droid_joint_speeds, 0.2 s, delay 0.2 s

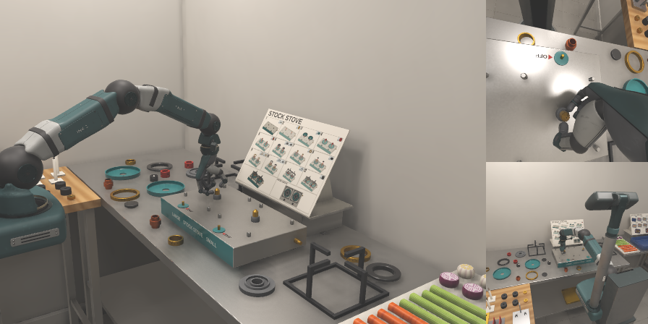R joints -9 58 59 63 -126, 707 68 102, 43 -42 -80, -57 56 -60, 15, tips 17 26 106, 18 68 108, 6 44 74. Torso joints 684. Base. Camera -192 -1277 695, 57 77 -29, 80 -59 1

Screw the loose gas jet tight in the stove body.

[0.04, -0.11, 0.21, -0.11, -1.27, 0.90, 0.005, 0.025, 0.005, 0.000, -0.030, 0.000, 0.000, 0.000, 0.000, 0.000, 0.000, 0.000, 0.00]
